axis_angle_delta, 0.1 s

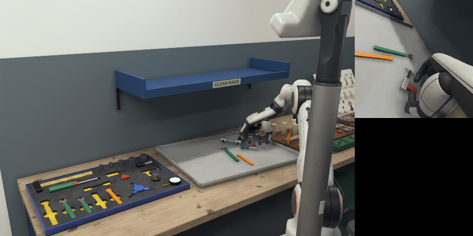R 686 -265 845, 2 3 -100, 64 76 4, 16, tips 24 40 155, 24 93 157, 9 62 105, -14 57 94, -30 55 84. Base. Camera -526 694 1436, 87 -39 -29, -41 -91 -1

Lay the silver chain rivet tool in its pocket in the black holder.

position: 0.0 0.1 0.0; rotation: -0.94 -0.01 -0.35 0.1; gripper: 1.6; thumb: 0.0 0.1 0.0; index: 0.0 0.0 0.0; middle: 0.0 0.0 0.0; ring: 0.0 0.0 -0.1; little: 0.0 0.0 0.0
base: 0.0 0.0 0.0
